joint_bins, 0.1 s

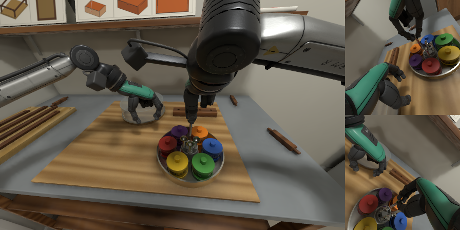R joints 124 31 -76 118 -111 100 -96, 502 -10 144, 6 1 -100, 100 -1 6, 3, tips 15 37 124, 23 55 125, 6 55 125, -10 42 56, -22 42 51. L joints 112 58 -75 107 103 -69 -11, 554 134 97, 1 -1 -100, -50 87 -1, 45, tips 14 -17 124, 23 -76 125, 6 -76 125, -10 -40 66, -21 -39 59. Torso joints 93. Base. Camera 249 10 329, 81 10 -58, 10 -99 -4

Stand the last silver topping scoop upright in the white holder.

125 130 126 132 124 125 129 0 128 128 128 128 128 128 128 128 128 128 128 128 128 128 128 128 128 128 128 128 128 128 118 128 128 128 128 128 128 128 128 128 128 128 128 128 128 128 128 128 128 128
